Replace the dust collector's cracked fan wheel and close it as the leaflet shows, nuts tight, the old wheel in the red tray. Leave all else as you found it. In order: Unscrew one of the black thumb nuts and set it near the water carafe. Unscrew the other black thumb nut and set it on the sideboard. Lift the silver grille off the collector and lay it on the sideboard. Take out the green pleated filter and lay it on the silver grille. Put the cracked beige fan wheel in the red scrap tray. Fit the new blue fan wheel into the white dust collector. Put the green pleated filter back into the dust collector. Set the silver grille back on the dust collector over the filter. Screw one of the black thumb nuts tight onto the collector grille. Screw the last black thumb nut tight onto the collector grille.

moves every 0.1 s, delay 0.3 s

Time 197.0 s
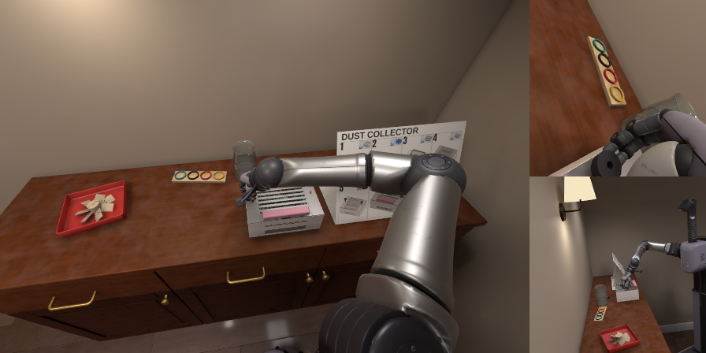C546 R490632358500600500446499584018t512523604i520555605m505553604r491536547e572569316 E467546

R500486499
hold
hold
hold
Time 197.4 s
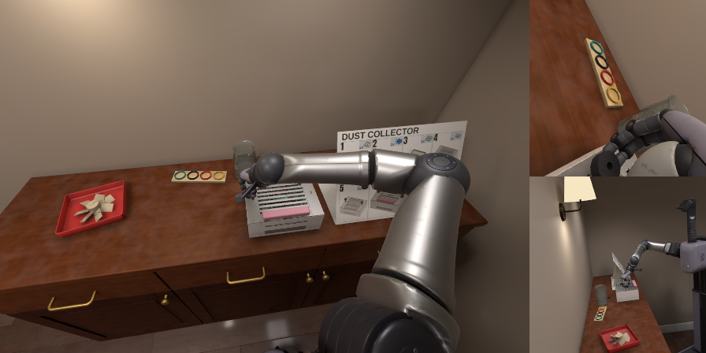C546 R490628358500600500446500584019t512523604i520555605m505553605r491536547e573568314 E467546

hold
R499504499t503516495
R499508500
R499510500
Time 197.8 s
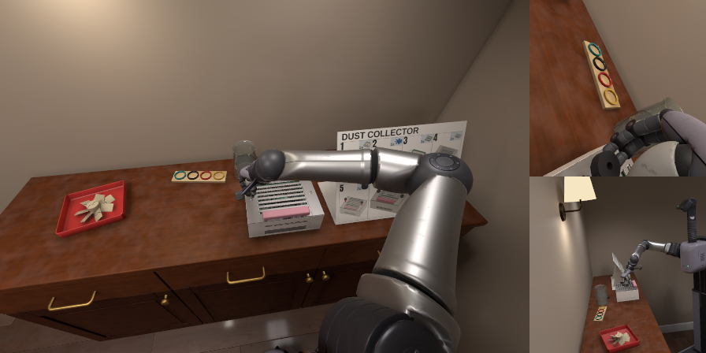C546 R490627358500600500446500584019t512523604i520555605m505553605r491536547e573568314 E467546

R499510500
R499508499
R500506499t500513496m500494498
R500505499t500511497i499494498m500496499
